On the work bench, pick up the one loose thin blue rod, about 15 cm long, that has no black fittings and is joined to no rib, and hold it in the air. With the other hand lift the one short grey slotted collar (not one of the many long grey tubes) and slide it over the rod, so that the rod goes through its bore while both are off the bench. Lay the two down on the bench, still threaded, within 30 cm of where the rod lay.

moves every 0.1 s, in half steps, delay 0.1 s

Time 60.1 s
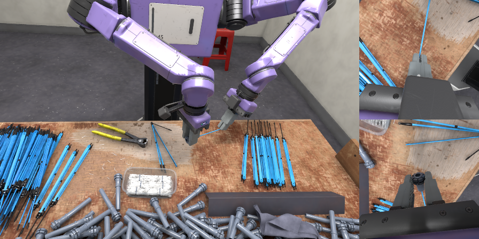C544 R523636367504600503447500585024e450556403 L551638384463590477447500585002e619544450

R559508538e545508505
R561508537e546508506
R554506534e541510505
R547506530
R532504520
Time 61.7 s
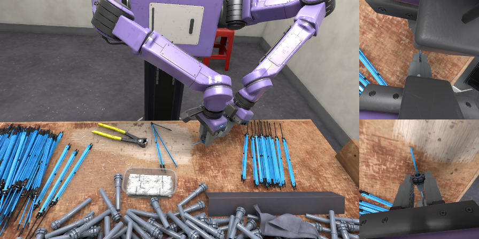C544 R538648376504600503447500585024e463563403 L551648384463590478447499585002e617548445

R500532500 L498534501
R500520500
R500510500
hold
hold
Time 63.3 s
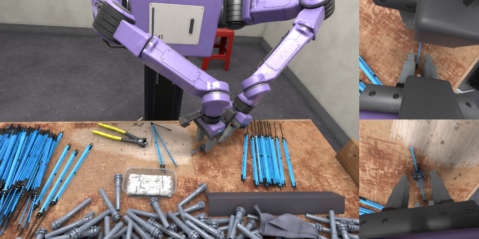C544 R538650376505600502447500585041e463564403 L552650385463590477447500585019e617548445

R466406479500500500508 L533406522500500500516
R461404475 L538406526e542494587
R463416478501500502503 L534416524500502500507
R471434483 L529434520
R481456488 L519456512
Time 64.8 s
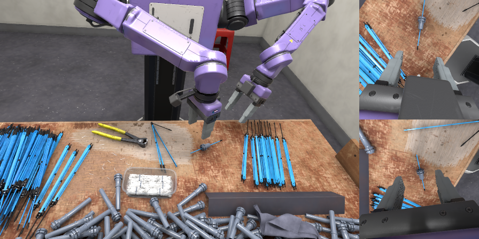C544 R529627370504600503447500585060e453552404 L561628390463590477448500585060e627545465

hold
hold
hold
hold
hold
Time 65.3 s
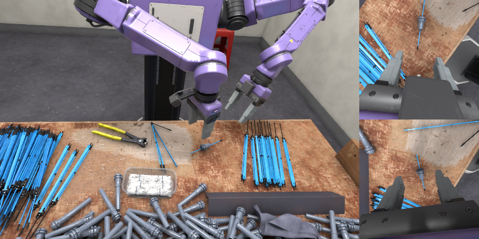C544 R529627370504600503447500585060e453552404 L561628390463590477448500585060e627545465

done
